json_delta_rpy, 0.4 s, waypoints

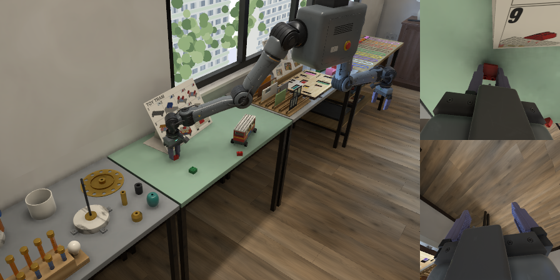R -55 -603 77, 0 0 -100, -97 26 0, 94. L 270 721 22, 0 0 -100, 13 -99 0, 31. Base. Camera -1050 1414 1080, 69 -48 -54, -57 -82 0

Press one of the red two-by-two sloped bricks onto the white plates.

{"right": {"position": {"x": -0.1, "y": -0.2, "z": 0.1}}, "left": {"position": {"x": 0.0, "y": -48.7, "z": 48.7}, "rotation": {"roll": 0.0, "pitch": 0.2, "yaw": 20.6}, "grip": 0.23}, "base": {"forward": -0.1, "left": 0.0, "turn_left": 0.0}}
